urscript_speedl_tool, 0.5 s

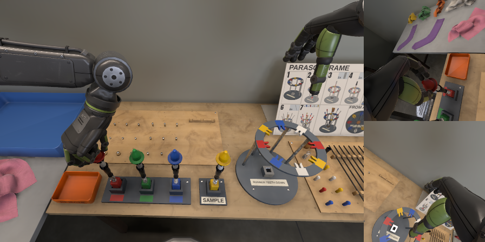R 252 208 323, 0 100 0, 0 0 100, 96, tips 15 -12 123, 21 106 124, 4 106 125, -13 107 122, -28 104 102. L -219 381 229, -1 100 0, 74 0 68, 31, tips 15 -24 125, 24 -70 126, 6 -70 125, -10 -41 62, -22 -40 56. Base. Head 0 49. Camera 620, 0 75 66, 100 0 0

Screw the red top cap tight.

speedl(in_tool([0.001, 0.001, 0.000, 0.00, 0.00, 0.00]), a=5) # right
rq_move(0) # right
set_thumb([0.000, 0.000, 0.000]) # right
set_index([0.000, 0.000, 0.000]) # right
set_middle([0.000, 0.000, 0.000]) # right
set_ring([0.000, 0.000, 0.000]) # right
set_little([0.000, 0.000, 0.000]) # right
speedl(in_tool([0.003, 0.002, -0.001, 0.00, 0.00, -2.20]), a=5) # left
rq_move(174) # left
set_thumb([0.000, 0.000, 0.000]) # left
set_index([0.000, 0.000, 0.000]) # left
set_middle([0.000, 0.000, 0.000]) # left
set_ring([0.000, 0.001, 0.005]) # left
set_little([-0.001, 0.000, 0.003]) # left
set_base([0.000, 0.000, 0.000])
set_head([0.00, 0.00])
